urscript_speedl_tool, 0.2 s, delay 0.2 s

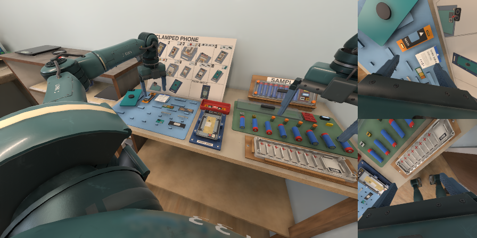R 309 214 244, 0 100 0, 67 0 -74, 110. L -115 323 593, 1 100 0, 85 -1 53, 88. Base. Head 48 40. Camera 389, 0 64 77, 100 0 0

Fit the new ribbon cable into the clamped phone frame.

speedl(in_tool([0.000, 0.000, 0.000, 0.00, 0.00, 0.00]), a=5) # right
rq_move(0) # right
speedl(in_tool([0.058, -0.014, 0.002, 0.00, 0.00, -0.70]), a=5) # left
rq_move(50) # left
set_base([0.000, 0.000, 0.00])
set_head([0.00, 0.00])
